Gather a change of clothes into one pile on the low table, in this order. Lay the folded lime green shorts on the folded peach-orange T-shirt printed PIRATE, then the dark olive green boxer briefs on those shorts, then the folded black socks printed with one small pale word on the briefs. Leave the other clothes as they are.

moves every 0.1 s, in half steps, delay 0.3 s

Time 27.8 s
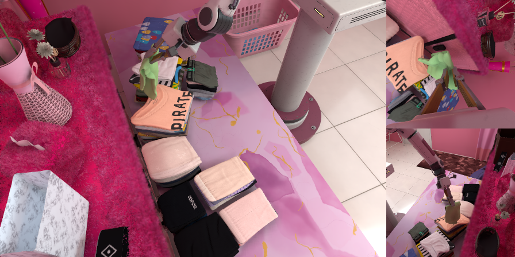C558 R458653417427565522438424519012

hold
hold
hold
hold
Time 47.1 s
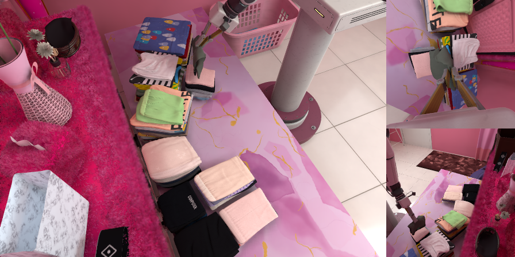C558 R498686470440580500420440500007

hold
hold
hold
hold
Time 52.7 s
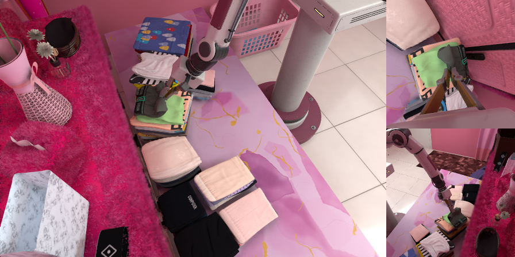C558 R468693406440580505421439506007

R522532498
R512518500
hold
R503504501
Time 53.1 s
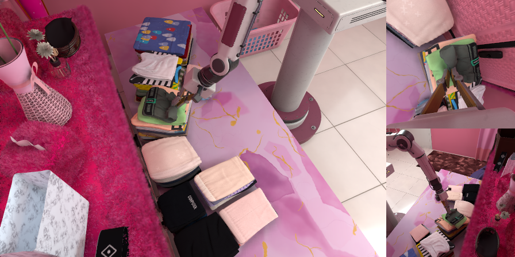C558 R476704406440580505421440506007

hold
hold
hold
hold
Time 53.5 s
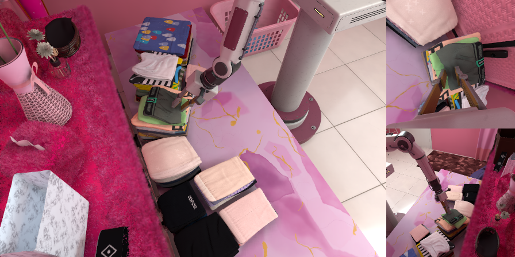C558 R477705406440580504420440507026

hold
hold
hold
hold
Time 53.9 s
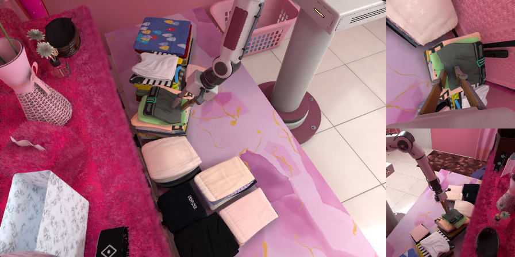C558 R477705406440580504420440507026

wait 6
R520486497500500500512
R537468496500500500518
R548434489501498502500
R547412481501494502500
R540422447501482506500
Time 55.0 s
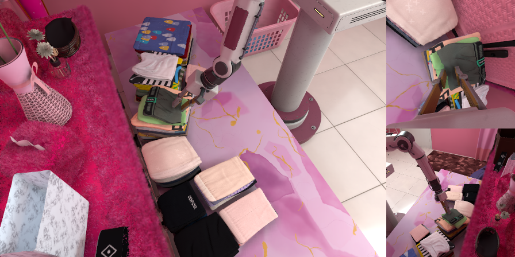C558 R480703406440580504420440507027

R538448413502470511500
R535480382501460516500
R533496367499456517500
R532504361497452518500
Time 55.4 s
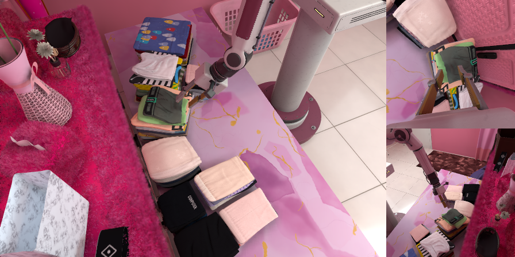C558 R485692400438579500421438501044

R531502359494452518497
R531502359494450518497
R531502359492450517497
R532510361492450517500
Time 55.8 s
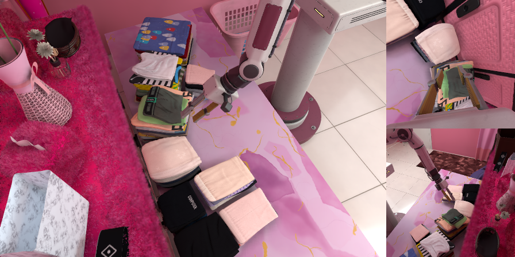C558 R491692377433572482431430481044

R532518365491450515500
R530530373489450516500
R529540379488450515500
R527554384487450513500
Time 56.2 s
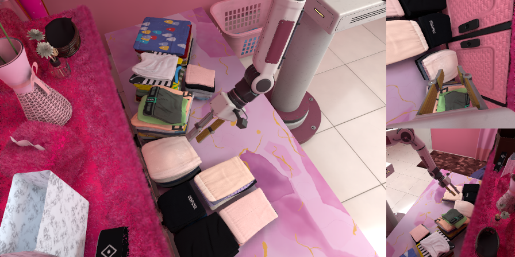C558 R495693358433566465442425469041

R526566390487450513500
R526580397484448512500
R523586408486450511500
R517568436488462507500
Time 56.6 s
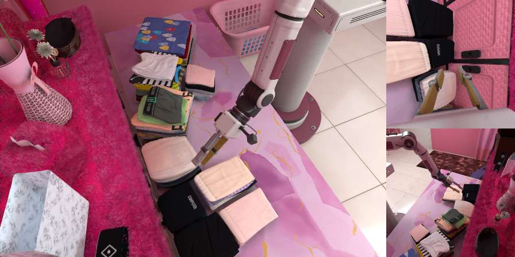C558 R499701338441558443459418460041

R511542465
hold
R501506497
hold
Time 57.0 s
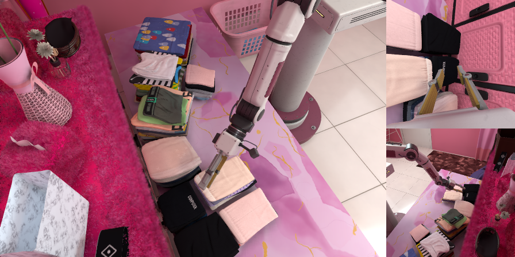C558 R502711328451552430470414457041

hold
R481536507502502499495
R468568513505504497500
R465582512507506496500
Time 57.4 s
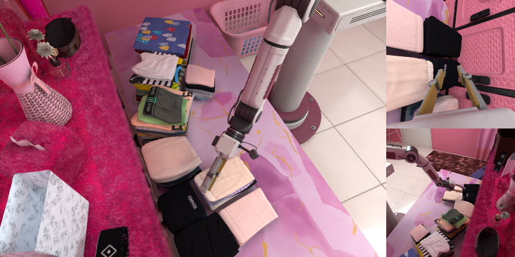C558 R502712327451551429471414458041

R476572507
R487556498503502498500
R492548495
R490534487502500499500
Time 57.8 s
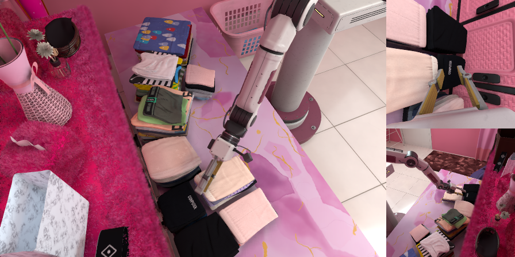C558 R497721329451554432468416456036

R486520481
R483508476500500500500
R483502476498500501493
R486496481
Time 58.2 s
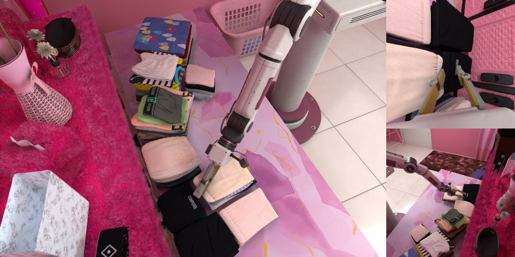C558 R496727327451555432468417455036

R490494487498500501485
R492490491
R496490493498500501491
R496488493
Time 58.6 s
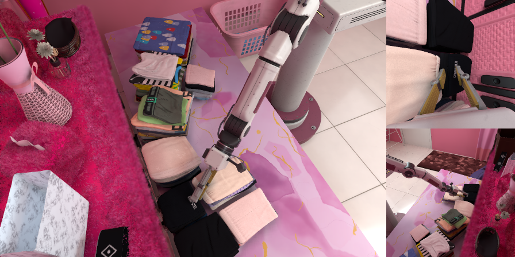C558 R493727324451555432468416456021

R497490495498500501500
R497492495498500501494
R498494497498500501494
hold
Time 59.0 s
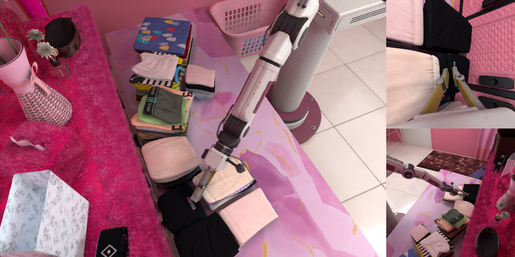C558 R493726323451554432468416456009

hold
R500500500
hold
hold
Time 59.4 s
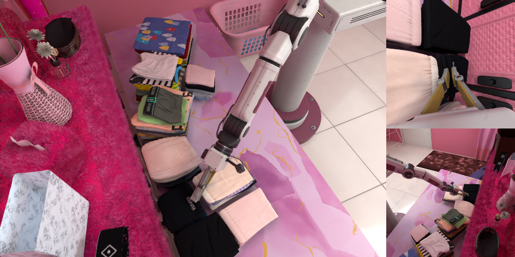C558 R492725323451554432468416457008

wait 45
R500488500
R499474498
R499462498
R499454498
R496434498
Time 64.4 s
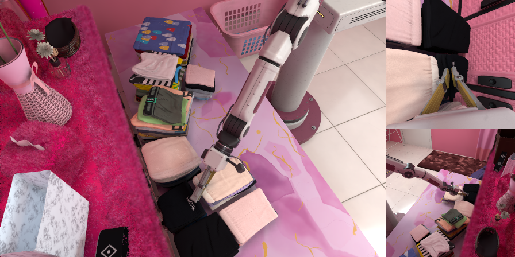C558 R492724323451553432468416457008

R490412495
R480388491
R473372486
R468362482
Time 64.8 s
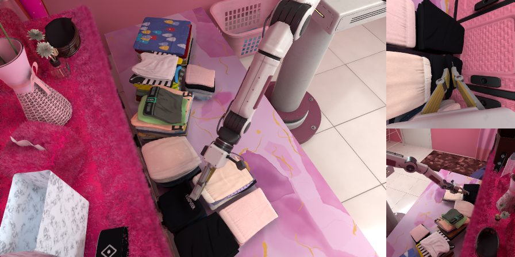C558 R492715322450553431469415457008

R468366482
R475404487
R486444492
hold
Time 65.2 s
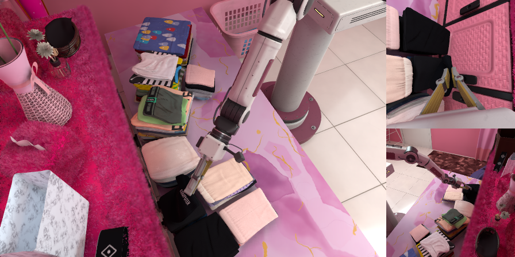C558 R487693320451553431468415457008

hold
hold
R500500500
hold
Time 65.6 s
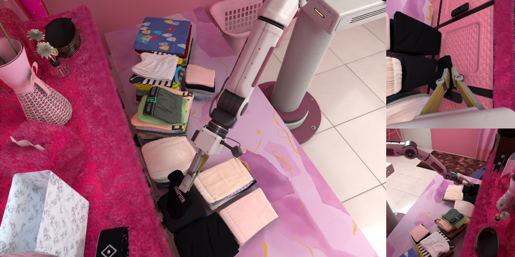C558 R486689319451554432468416457008

hold
hold
hold
hold
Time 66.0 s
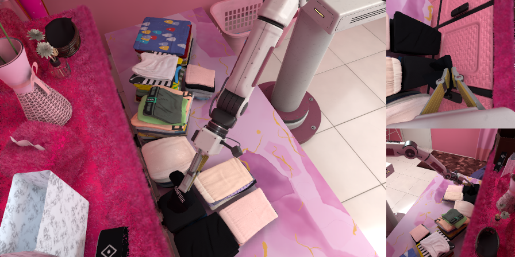C558 R486689319451554432468416457008

hold
hold
hold
hold
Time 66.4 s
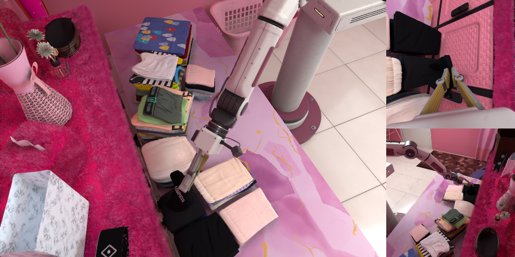C558 R486689319451554432468416457008

hold
hold
hold
hold
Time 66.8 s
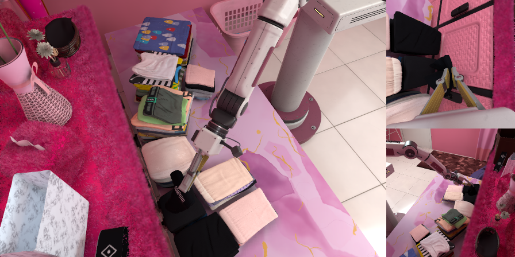C558 R486689319451554432468416457008

hold
hold
hold
hold
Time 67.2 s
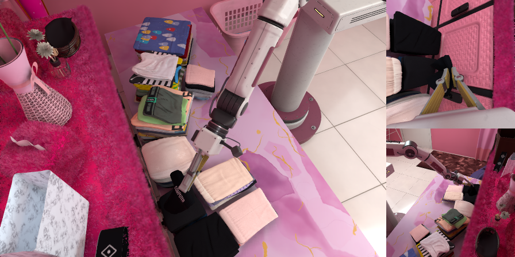C558 R486689319451554432468416457008

hold
hold
hold
hold
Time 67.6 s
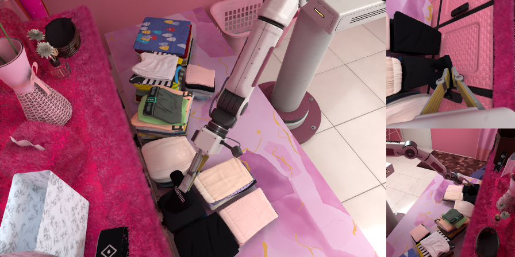C558 R486689319451554432468416457008

hold
hold
hold
hold
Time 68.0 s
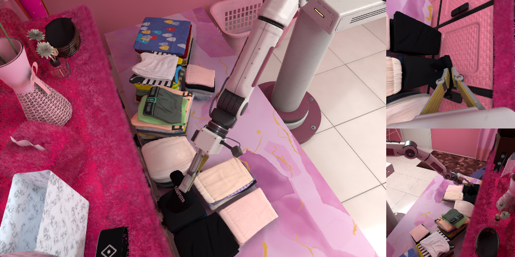C558 R486689319451554432468416457008

hold
hold
hold
hold
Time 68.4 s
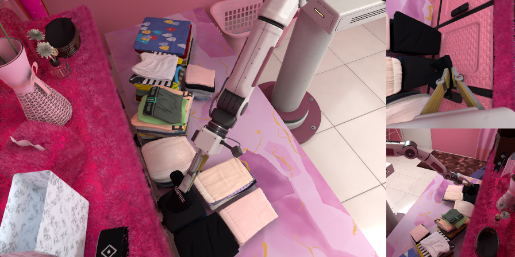C558 R486689319451554432468416457008

hold
hold
hold
R500492504500502500500
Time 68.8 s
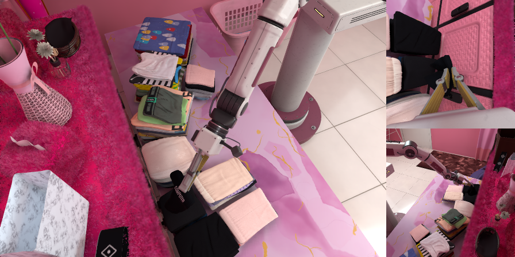C558 R486689319451554432468416457008

R501484509500504500500
R499466517500508500500
R498450527502510499500
R492432540503516498500
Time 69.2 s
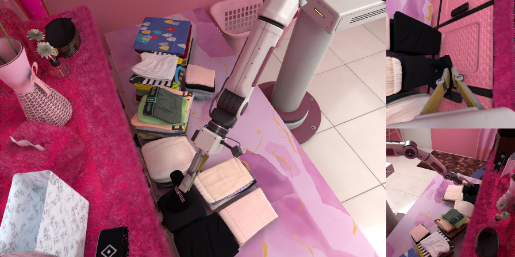C558 R486688320450554432468416457008

R488418557505520497500
R478412575507526496500
R471412591507528496500
R461420604506530494500
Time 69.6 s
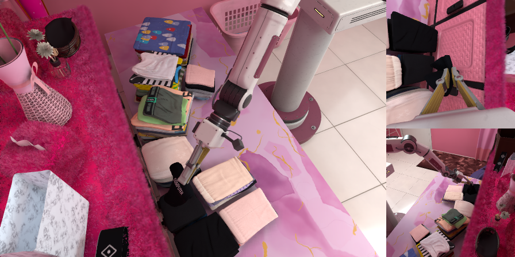C558 R485677326445555437464417459008

R454432615506532494500
R445446623506532494500
R437458630506532494500
R434468633506530494500
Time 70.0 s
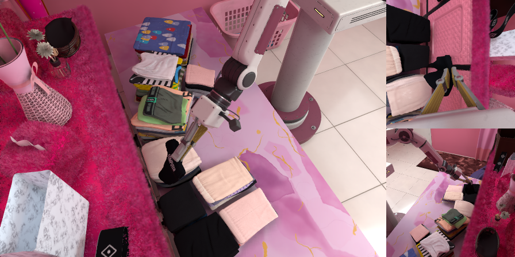C558 R479665341438558447455419463008

R429474633506530494500
R426480632505530492500
R424484632505530492500
R423488630503530493500
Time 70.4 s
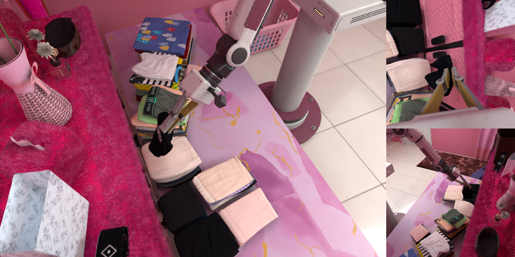C558 R471660359433561457449421467008

R422490628503530493500
R419494628503530493500
R418498626503528493500
R419500620503528493500
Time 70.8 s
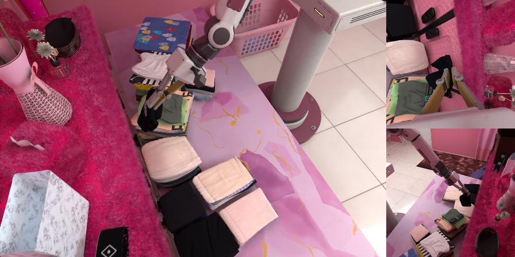C558 R458658381430564470440424475008

R424502610503526493500
R436502594501522494500
R445504579502518496500
R460518557502514496500
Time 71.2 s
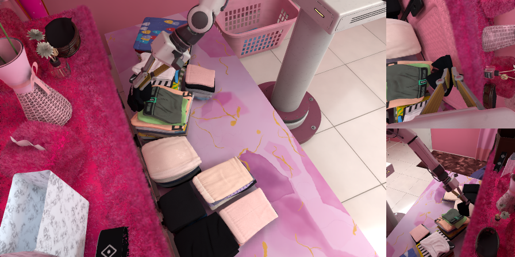C558 R446658399428567481435426483008

R473532540502510496500
R490552522501506494500
R506562510501504494500
R533558501501502490500
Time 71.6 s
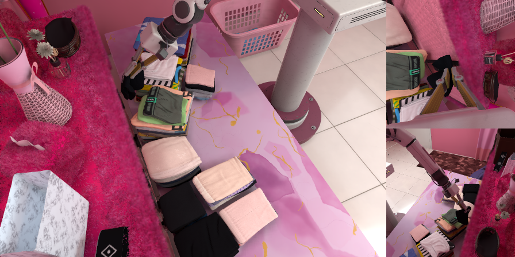C558 R440660407429569487432428487008

R558542495503502489500
R580530493502500487500
R592526493502500485500
R596538492503500482500
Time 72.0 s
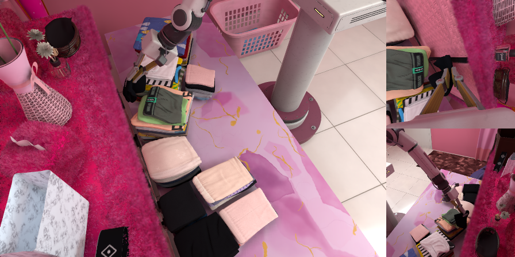C558 R443668408431572488429430488008

R597550490503500482500
R594574492503500486500
R590592494503500489500
R581608495
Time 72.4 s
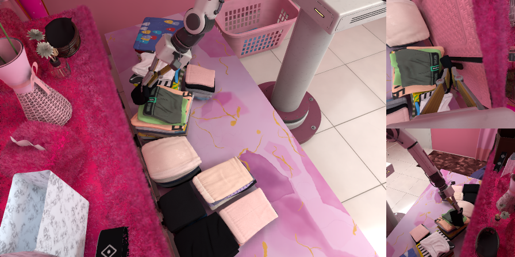C558 R458675407438578489423437487008

R572612495
R561610496
R547596497500500500518
R531566497
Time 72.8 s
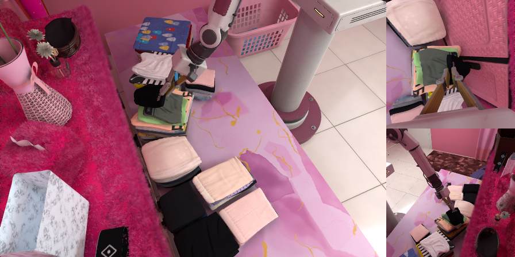C558 R469688406441580490421440486008

hold
hold
R502504499
hold
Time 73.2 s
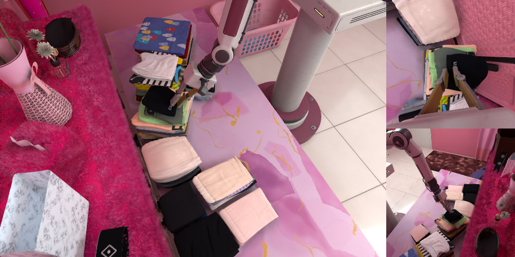C558 R475700405441580490421440486026

hold
hold
hold
hold
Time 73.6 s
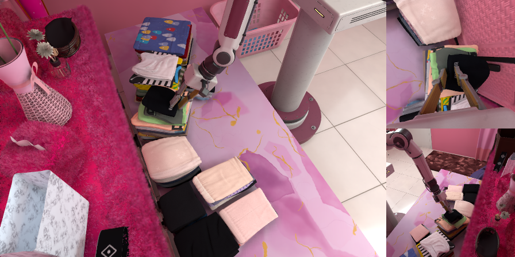C558 R476701405441580490421440486026

hold
R517490504500500500511
R532476506500500500517
R542450507
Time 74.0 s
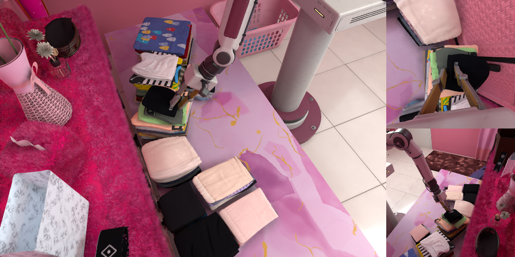C558 R476701405441580490421440486026

R545426508500500500520
R547408504
R558400502500500500515
R573404497
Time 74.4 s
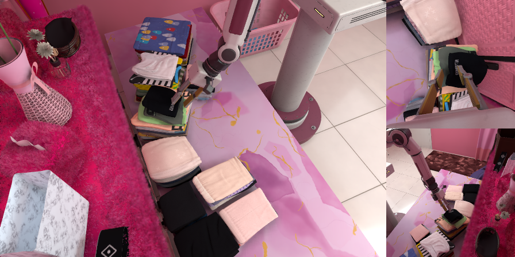C558 R481695406441580490421440486051

R588410495500500500516
R596418492
R595424493
R571446496502502499500
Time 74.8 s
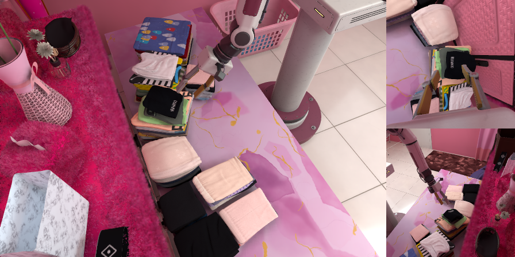C558 R493679406440580489422439486080

R541468498
hold
hold
R502500499
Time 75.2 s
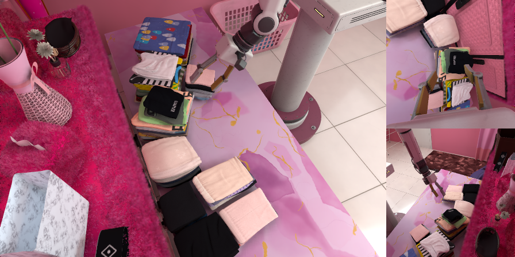C558 R503670405440580490421440487080

hold
hold
hold
hold
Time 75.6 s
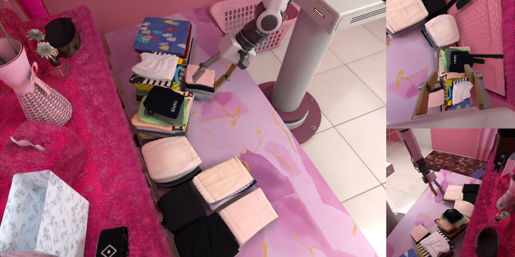C558 R503670405441580490421440487080

hold
hold
hold
hold
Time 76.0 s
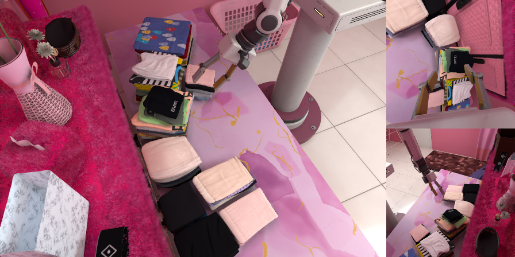C558 R503670405441580490421440487080

hold
hold
hold
hold
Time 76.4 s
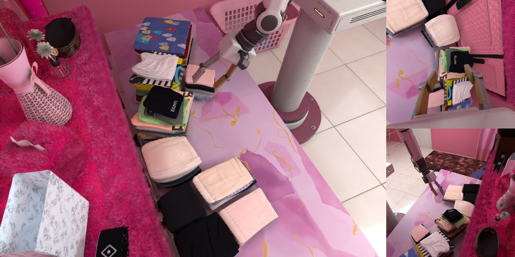C558 R503670405441580490421440487080

hold
